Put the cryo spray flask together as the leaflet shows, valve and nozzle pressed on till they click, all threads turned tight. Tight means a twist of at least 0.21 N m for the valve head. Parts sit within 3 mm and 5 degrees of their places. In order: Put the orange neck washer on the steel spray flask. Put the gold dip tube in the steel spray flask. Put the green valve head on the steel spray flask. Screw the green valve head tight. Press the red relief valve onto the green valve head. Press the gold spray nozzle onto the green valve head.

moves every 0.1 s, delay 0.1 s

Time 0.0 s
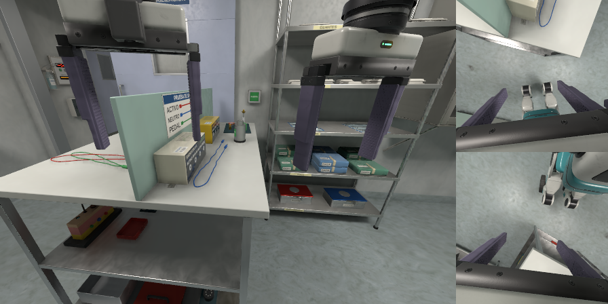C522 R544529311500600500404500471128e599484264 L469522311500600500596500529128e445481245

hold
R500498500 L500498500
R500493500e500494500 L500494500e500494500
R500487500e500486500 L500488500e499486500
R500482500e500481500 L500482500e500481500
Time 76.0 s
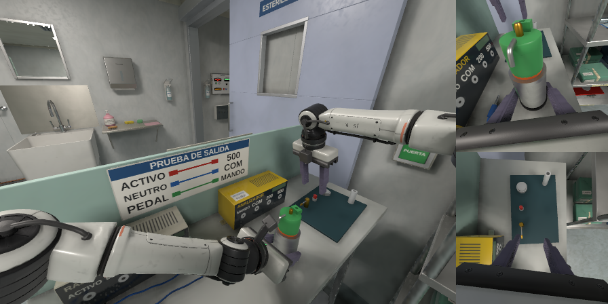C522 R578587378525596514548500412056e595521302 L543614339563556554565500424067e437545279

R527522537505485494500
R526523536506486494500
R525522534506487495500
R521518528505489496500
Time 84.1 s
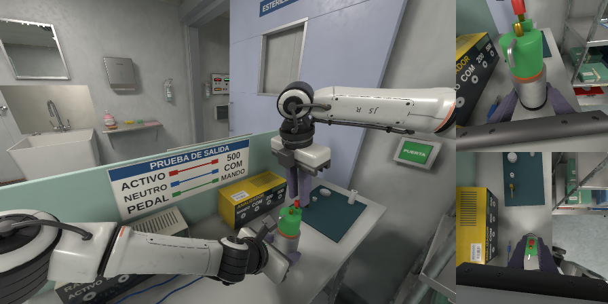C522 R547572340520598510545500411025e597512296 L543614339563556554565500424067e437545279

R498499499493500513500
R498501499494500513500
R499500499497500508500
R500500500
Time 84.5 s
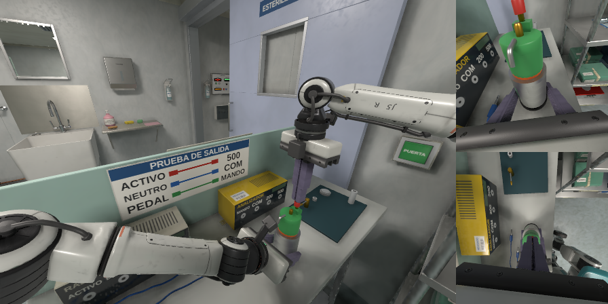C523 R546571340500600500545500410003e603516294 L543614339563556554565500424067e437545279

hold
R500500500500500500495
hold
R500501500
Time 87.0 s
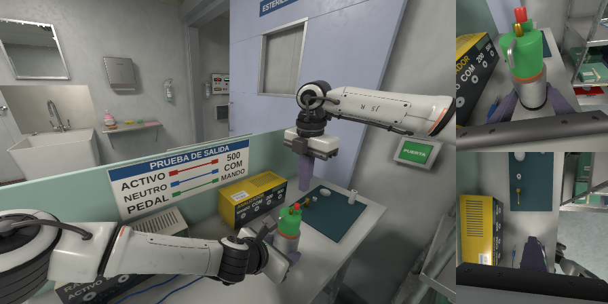C523 R557574356511599506550500413000e600517297 L543614339563556554565500424067e437545279

R524527535506496491500
R523528534506496492500e493507507
R523528533506496492500
R523528533506496492500
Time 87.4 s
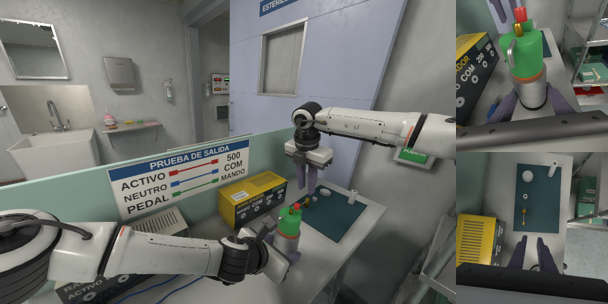C523 R566584369522597513554499416025e596521301 L543614339563556554565500424067e437545279

R522529532506496493500
R520527531506496493500
R517522525506497494500
R512517518505497496500
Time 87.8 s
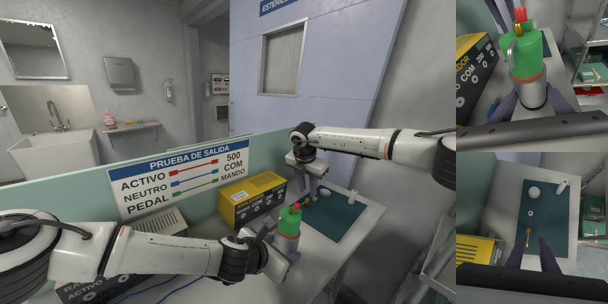C523 R578598385533592523559499419032e592527305 L543614339563556554565500424067e437545279

R506509510
hold
hold
hold
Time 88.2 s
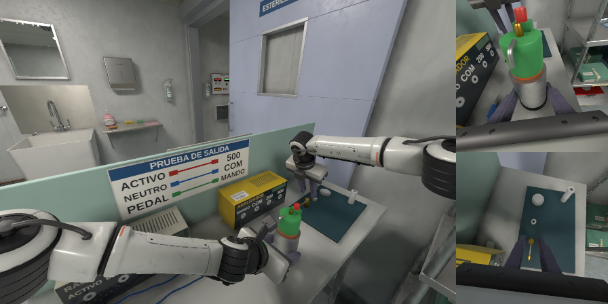C523 R581603390536589527561500421032e591530306 L543614339563556554565500424067e437545279

R500509499500500499500
R500518499
R499521500
R500519500
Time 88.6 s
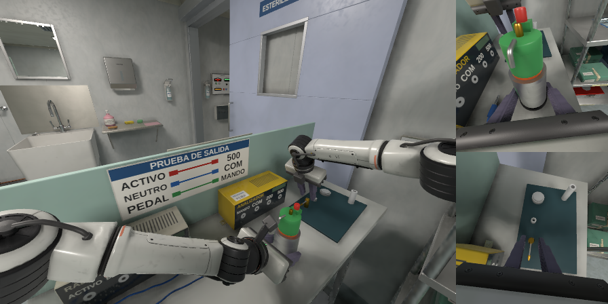C522 R581605390536589527561499421032e591531307 L543614339563556554565500424067e437545279

R500518500
R500516500
R500509500
hold
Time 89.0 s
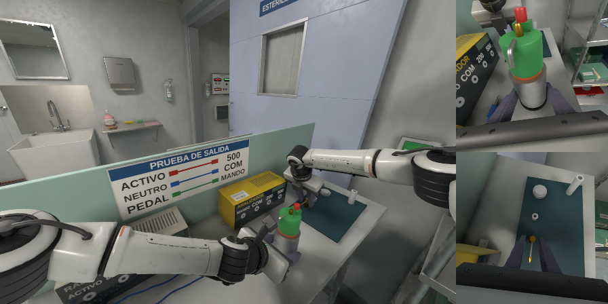C522 R581614390536589528561499421032e590535308 L543614339563556554565500424067e437545279

hold
R500500500500500500477
hold
hold
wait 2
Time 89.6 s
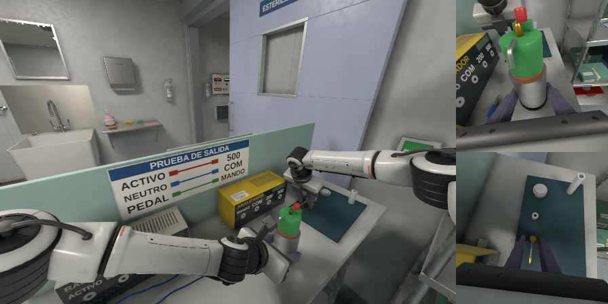C522 R581615390536589528561499421031e590535308 L543614339563556554565500424067e437545279

hold
hold
hold
R500486499
R499472498
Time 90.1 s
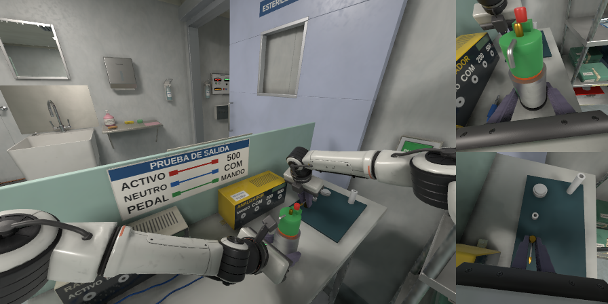C522 R581615390536589528561499421016e590535308 L543614339563556554565500424067e437545279

R494465492500501500500
R488464485500502500500e505479492
R483463477500503500500
R479464471499504500500
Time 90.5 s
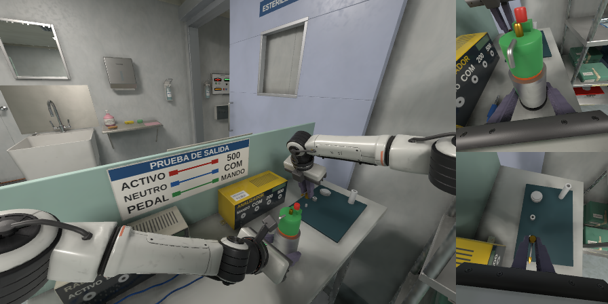C522 R578601387536589528560500420016e593528305 L543614339563556554565500424067e437545279

R476466468499504500500
R475467467499505500500
R475468466500505500500
R474469465499504500500
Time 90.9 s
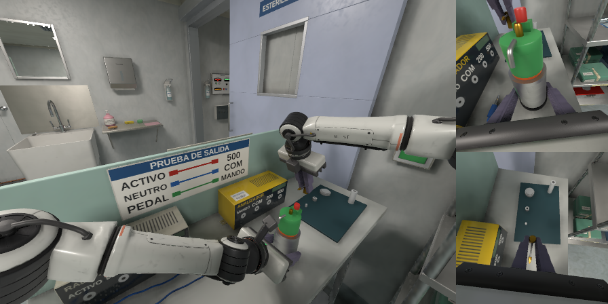C522 R567583371538589526555500416016e594519302 L543614339563556554565500424067e437545279

R473471464499504500500
R471473463499505500500e490481496
R470477461499505500500e487480497
R470482461499504500500e485482497
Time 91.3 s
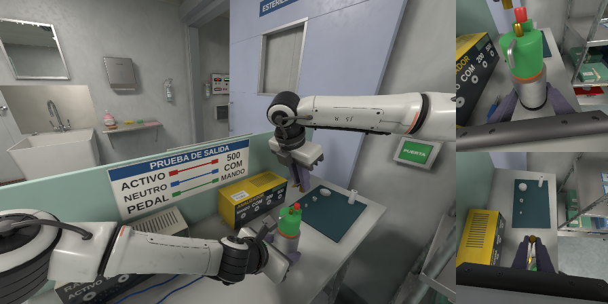C522 R554571354540589523549501413016e592512299 L543614339563556554565500424067e437545279

R470490463499504500500e483480496
R473499466499504500500e482483497
R482509477
R491514489
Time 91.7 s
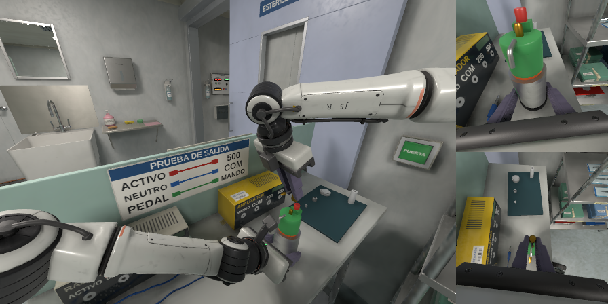C522 R543568339541589521545500411016e585503298 L543614339563556554565500424067e437545279

R496510496
hold
hold
hold
R500502501
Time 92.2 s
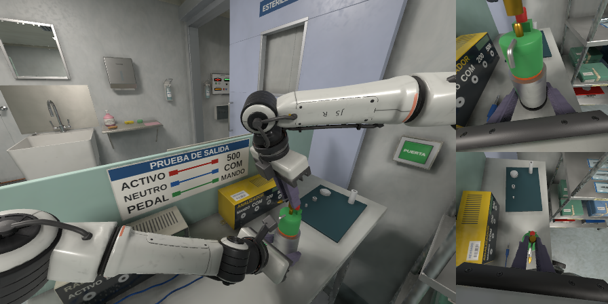C522 R541571337541589520545500410016e584504298 L543614339563556554565500424067e437545279

R501503501
R501504500
R500505500
R500506500
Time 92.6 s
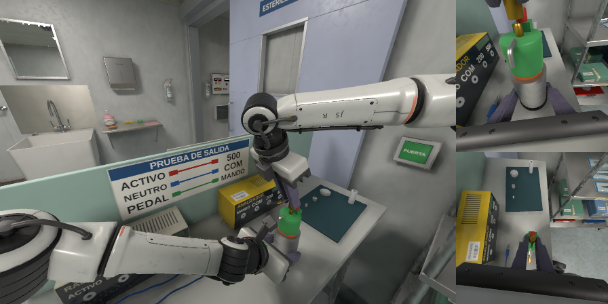C523 R541572337541589520544500410016e584505299 L543614339563556554565500424067e437545279

R500506500
R500507500
R500508500
R500510500
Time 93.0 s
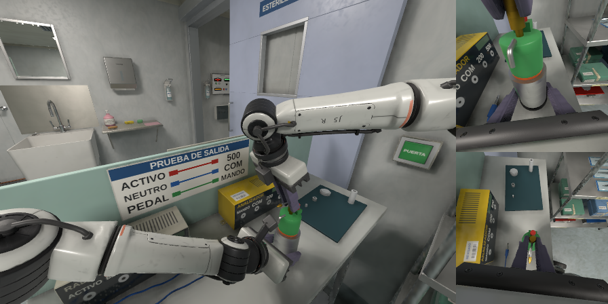C522 R541575337541589520544500410016e584506299 L543614339563556554565500424067e437545279

R501513501
R501514501
R501517501
hold
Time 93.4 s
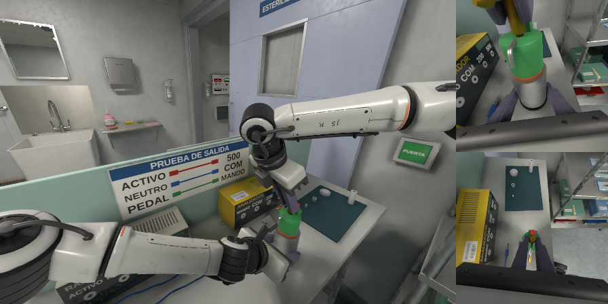C522 R541576338542588521544500410016e583506300 L543615339563556554565500424067e437545280

hold
hold
hold
R501507501
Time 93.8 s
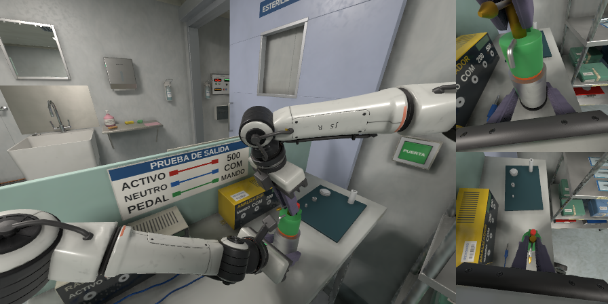C522 R541577338542588521544500410016e583506301 L543614339563556554565500424067e437545280

R501502501499499502523 L500499500500500500523
R501501500
hold
R500501500
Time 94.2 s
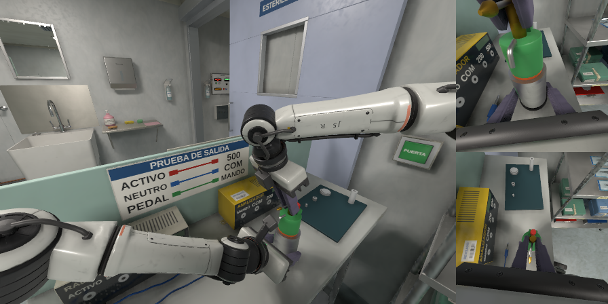C523 R541577337541589521545500411018e584506300 L543614339563556554565500424067e437544279

hold
hold
R500498500 L499500499
R500488500 L492494494
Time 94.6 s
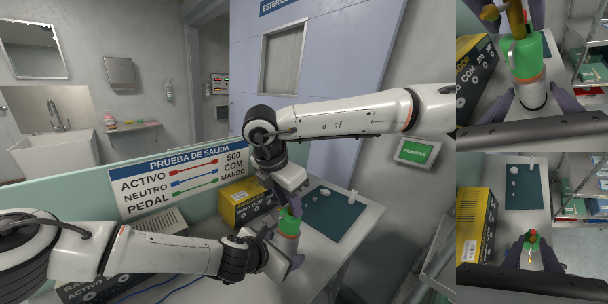C522 R541577337541589521545500411039e584507300 L543614339563556554565500424090e437544279

R500477500 L485487487
R499469499 L481480484
R500466498e497484491 L481475484
R501464495e496477485 L483470486
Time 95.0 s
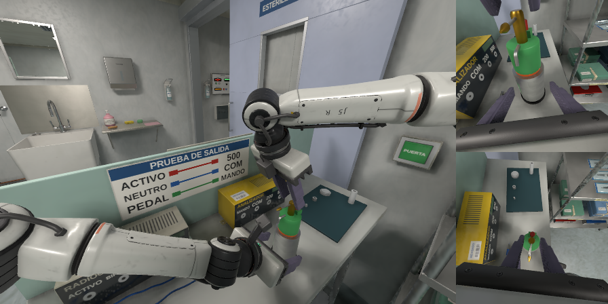C522 R541568337540589521545500411039e585504298 L538608334563556554565500424090e429540278

R502464491e497477482 L488463489
R503469489e498480483 L493457493
R502477490e497483485 L497456497
R501488495e497490491 L499463499
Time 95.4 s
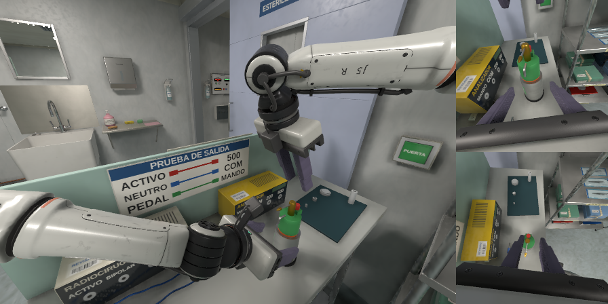C522 R542553334540589521545500411039e584494290 L532592329563556554565500424090e423526274

L499473500
L500486500
hold
R500500500
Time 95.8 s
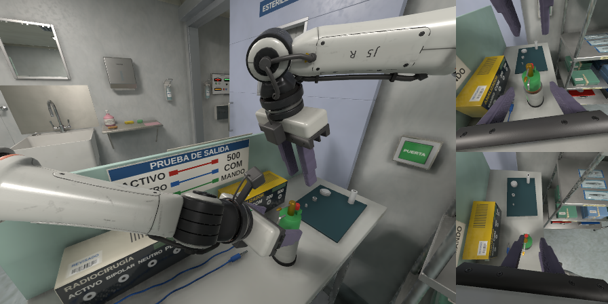C522 R542550332541589521545500411039e584492288 L532580329563556554565500424090e424513269

hold
hold
hold
hold
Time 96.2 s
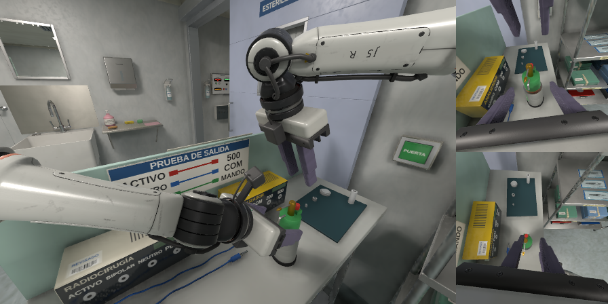C522 R542550332541589521545500411039e584492288 L532580329563556554565500424090e424513270

hold
hold
hold
hold
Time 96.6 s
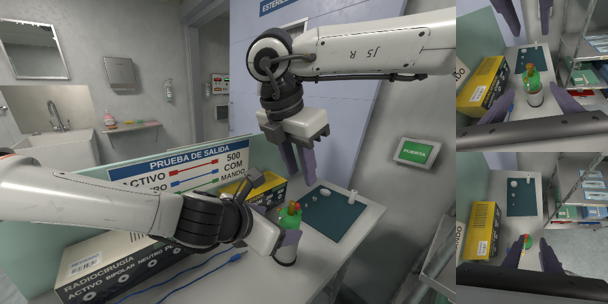C522 R542550332541589521545500411039e584492288 L532580329563556554565500424090e424513270

done
